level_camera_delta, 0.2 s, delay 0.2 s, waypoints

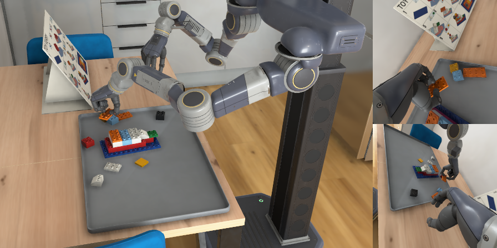R -96 766 1554, 0 100 0, -51 0 -86, 36, tips 15 21 124, 23 73 126, 6 72 126, -10 40 66, -21 39 60. L -257 826 1338, 0 100 0, 92 0 -40, 8, tips 18 -30 107, 18 -62 108, 6 -45 62, -10 -43 56, -22 -42 50. Base. Camera 907, 1 54 84, 100 -2 0

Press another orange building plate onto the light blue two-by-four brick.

R500500501500500500499t500500500i500500500m500500500r500500500l500500500 L540500460500453500492t501492495i502510495m500501501r500501500l500500500 B500500500
